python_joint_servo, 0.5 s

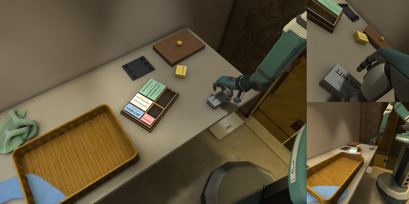R joints 28 38 138 -33 -1, 436 -183 878, 0 -1 -100, 89 -45 1, 42, tips 15 8 125, 15 86 125, 6 43 74. Torso joints 706. Base. Camera 433 478 1704, 26 -48 -84, -88 -48 0
arm.servo_j([0.486, 0.655, 2.402, -0.569, -0.020])
arm.gripper.move(0.042)
arm.move_thumb(0.015, 0.008, 0.125)
arm.move_index(0.015, 0.086, 0.125)
arm.move_middle(0.006, 0.043, 0.074)
torso.move(0.706)
base.move(0.000, 0.000, 0.000)

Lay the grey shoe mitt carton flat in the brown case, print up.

arm.servo_j([0.485, 0.704, 2.391, -0.606, -0.007])
arm.move_thumb(0.016, 0.007, 0.125)
arm.move_middle(0.006, 0.044, 0.074)
